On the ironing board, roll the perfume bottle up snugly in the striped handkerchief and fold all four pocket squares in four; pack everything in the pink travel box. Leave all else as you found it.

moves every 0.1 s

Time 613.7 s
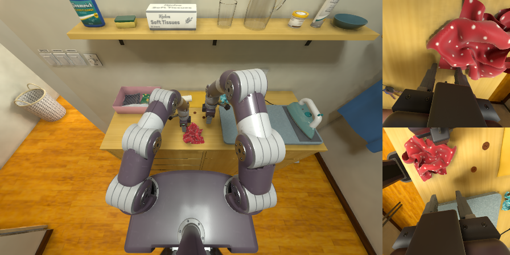C558 R525664368500600500509500600046e535559318 L487698374500600497496497400046e473587332 E500557

hold
L500500499
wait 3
L499500499
hold
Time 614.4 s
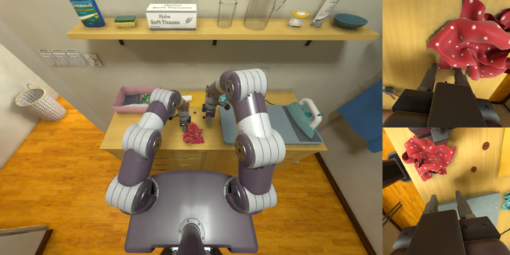C558 R525664368500600500509500600046e535559318 L487699374500600497496497400046e473587332 E500557

L500500499
hold
L500500499
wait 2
L500500499
hold
L500501499
L500499499
hold
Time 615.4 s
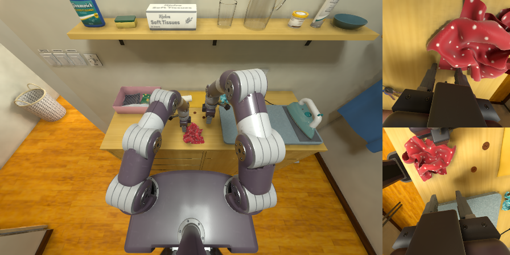C558 R525664368500600500509500600046e535559319 L487699374500600498496498400046e473588333 E500557

hold
hold
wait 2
L500500499
L500500499500500500494
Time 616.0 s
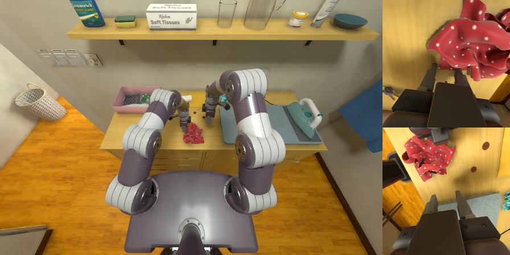C558 R525664368500600500509500600046e535559318 L487699374500600498496498400046e474588333 E500557

L499500498
L499500496500500500490
L500500495
L500500495501500500494
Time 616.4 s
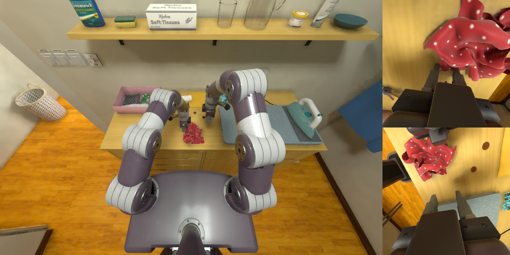C558 R525664368500600500509500600046e535559318 L487699373500600498496498400029e474587332 E500557

L500500496
L499500496500500500494
L499500495
L500500496500500500494
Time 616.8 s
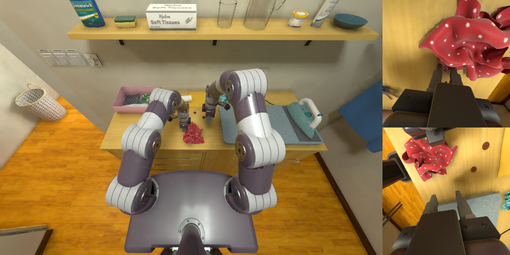C558 R525664368500600500509500600046e535559318 L487699371500600498496498400017e474586332 E500557

L500500495
L500500496500500500495
L500500496
L500500496500500500496
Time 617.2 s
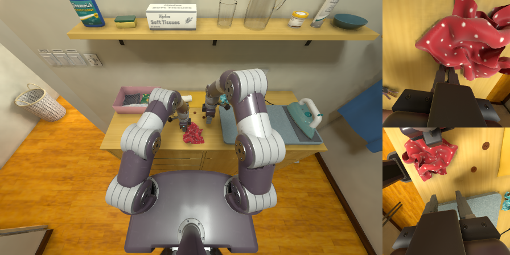C558 R525664368500600500509500600046e535559318 L487699370500600498497498400006e474586331 E500557

L499500495
L499500495500501500495
L500500495
L500500496500500500500
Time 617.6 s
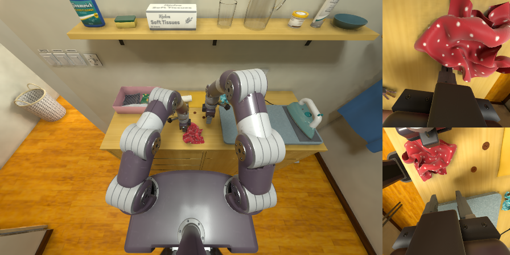C558 R525664368500600500509500600046e535559318 L487699369500600498496498400002e474585331 E500557

L500500497
hold
hold
R499507499 L498494499501499500500
R498514499 L496488499502498500500
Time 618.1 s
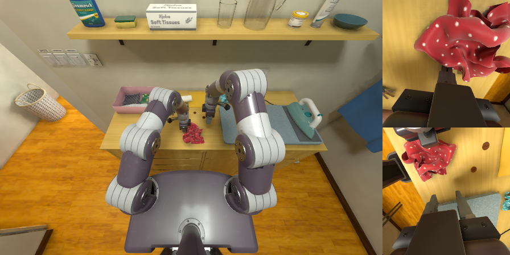C558 R525665368500600500509500600046e535560319 L487698368500600498497498400002e474584330 E500557

R497517498 L494488500
R497517498 L492492500
R497517499 L489495500
R497516499 L487496501500499501500
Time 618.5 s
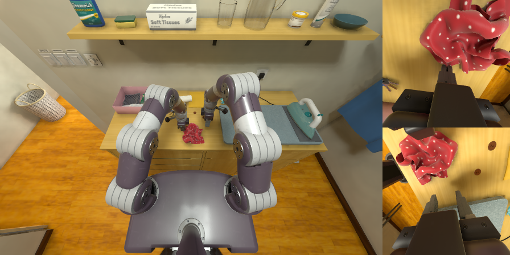C558 R524673368500600500509500600046e533564322 L483695368500600500498500400002e471580330 E500557

R496516498 L484497500
R496516499 L482497499
R495517499 L479497499
R495516499 L478497500
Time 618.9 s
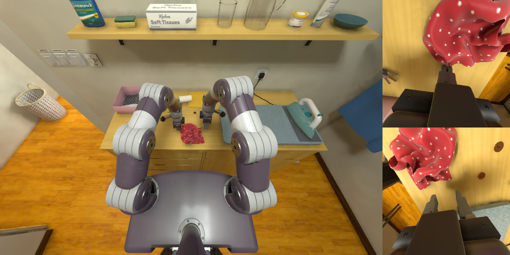C558 R522681368501600500509500600046e532569325 L476694369500600500499500400002e467579330 E500557

R495516498500500501500 L475498500500499500500
R495515499 L475499500
R497509499 L484499499
hold
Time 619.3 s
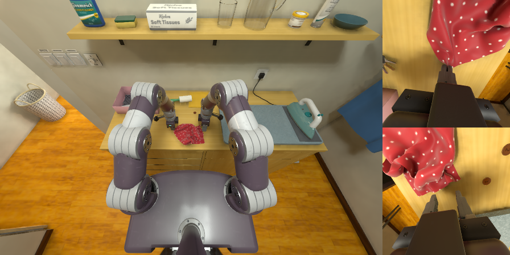C558 R520687368500600499509501600046e531574327 L467693369500600499499499400002e461578330 E500557

hold
hold
hold
hold
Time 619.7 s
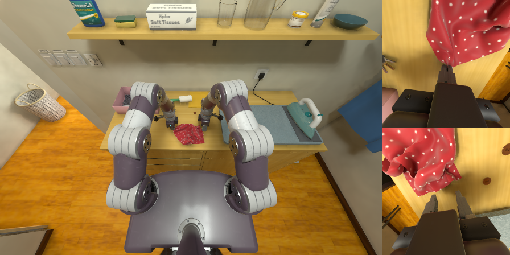C558 R520687368500600500509500600046e531574327 L467693369500600499499499400002e461578330 E500557

R497500505499496500500
R493501511498493500500
R492501515498492499500
R492501514498491499500
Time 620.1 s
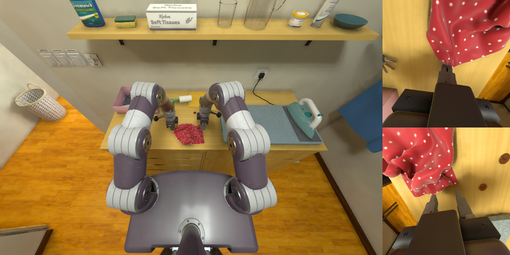C558 R518687372500600497501503600046e529577329 L467693369500600499499499400002e461578330 E500557

R492501514498491500500
R492501514498492500500
R493501514498492500500 L500499499
R493502513498492500500
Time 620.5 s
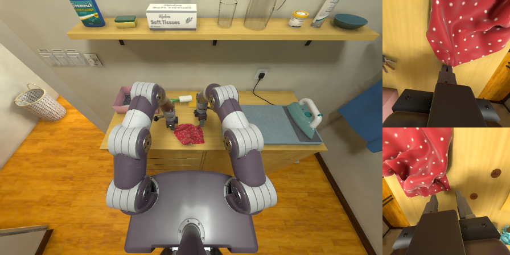C558 R515688379501600493488507599046e528584332 L467693369500600499499499400002e461578330 E500557

R495504508499495500500
R498506503
R500507500
R500507499
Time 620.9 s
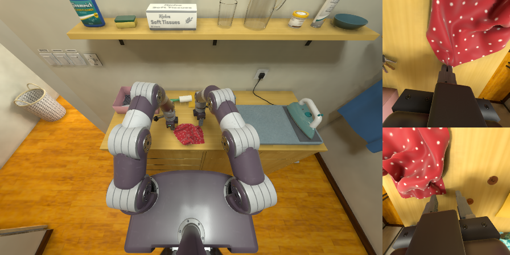C558 R513691381502600492483508598046e527589334 L467693369500600499499499400002e461578330 E500557

R500506497
R501506495
R501505494
R501505494
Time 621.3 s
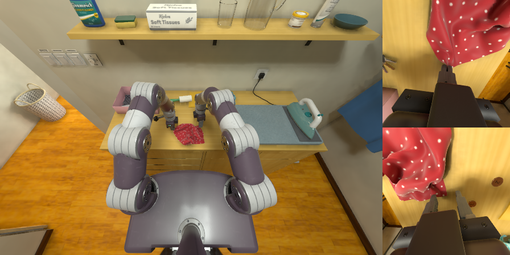C558 R513694380502600492484508598046e527590334 L467693369500600499499499400002e461578330 E500557

R501504494
R501504493
R501504493
R501504494
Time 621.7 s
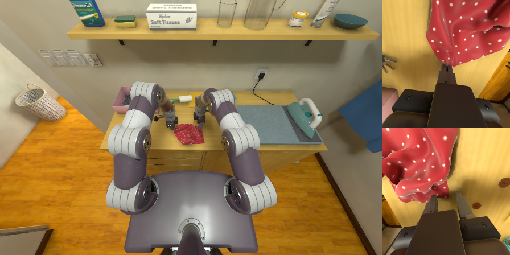C558 R514696377502600492484508598046e526590334 L467693369500600499499499400002e461578330 E500557

hold
hold
R500499499
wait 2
R499497498
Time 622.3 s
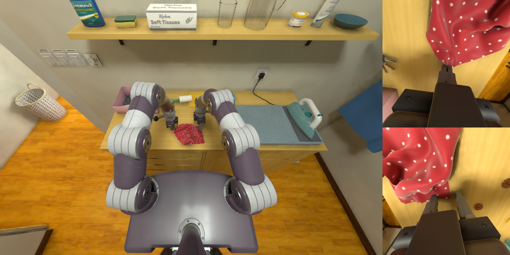C558 R514697377502600492484508598046e526590334 L467693369500600499499499400002e461578330 E500557

R499496498501501501500
R498495498501502501500
R498495499 L500499499501500500500
R497497498500501500500
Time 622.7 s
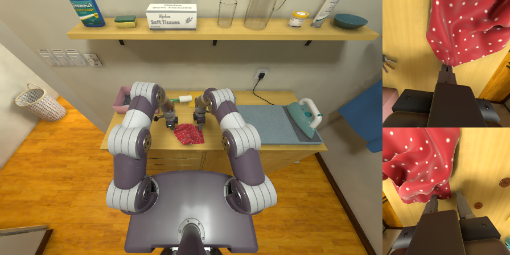C558 R513695376501600493485507599046e526588333 L467693369500600500499500400002e461578330 E500557

R496499498
R495499497
R495500497
R497502497
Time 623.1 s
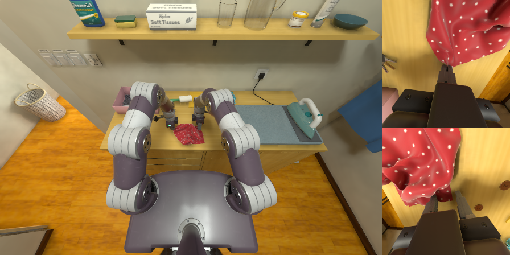C558 R511696375501600493486507599046e525588333 L467693369500600500499500400002e461578330 E500557

R499503497
R500504497
R501504497
R501502497
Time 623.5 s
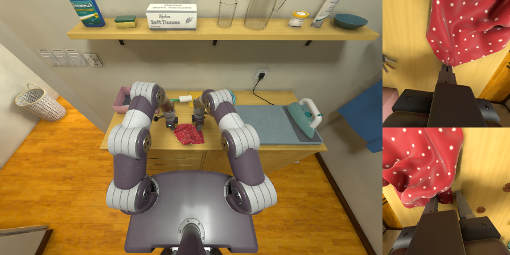C558 R511697375501600493486507599046e525589333 L467693369500600500499500400002e461578330 E500557

hold
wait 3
R500500499
hold
R500500499
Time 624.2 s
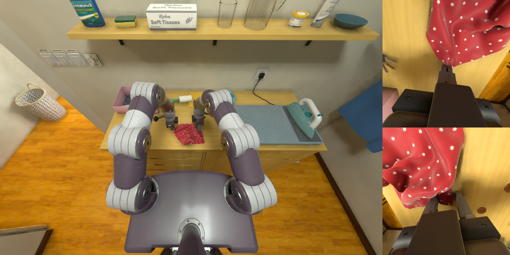C558 R511698375501600493486507599046e525589333 L467693369500600500499500400002e461578330 E500557

hold
R501500499
hold
R500500499
R500500499
hold
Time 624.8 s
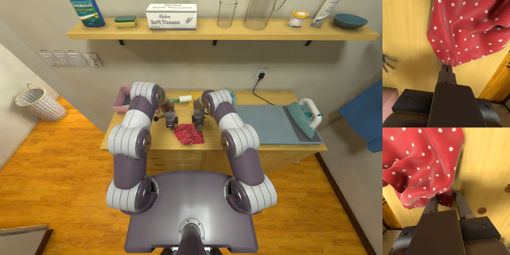C558 R511698375501600493486507599046e525590333 L467693369500600500499500400002e461578330 E500557

hold
R500500499
hold
R500500499
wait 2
R500501499
hold
R500499499
hold
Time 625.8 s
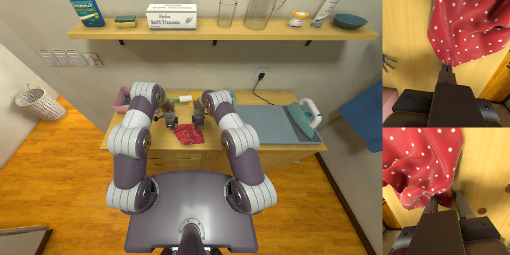C558 R511698375501600493486507599046e525590333 L467693369500600500499500400002e461578330 E500557

hold
hold
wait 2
R501496498
R501493498
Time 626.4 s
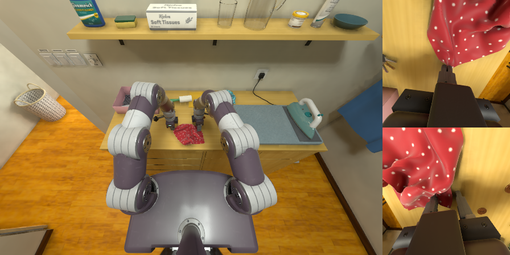C558 R511698374501600493486507599046e525590333 L467693369500600500499500400002e461578330 E500557

R501491499500501500500
R501491499
R499494501
R497497503
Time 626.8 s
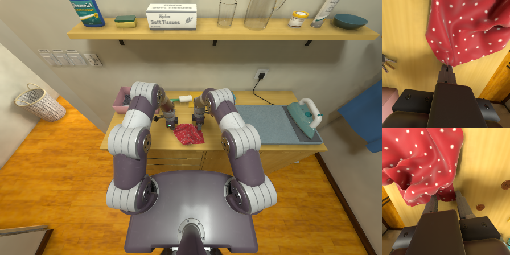C558 R511695375501600493487507599046e525587333 L467693369500600500499500400002e461578330 E500557

R496498504
R496498503
R497501501
R499505499
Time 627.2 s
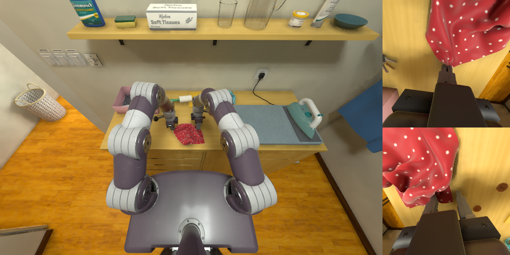C558 R509695376501600493487507599046e524589333 L467693369500600500499500400002e461578330 E500557

R500507498
R500506498
R500503499
hold
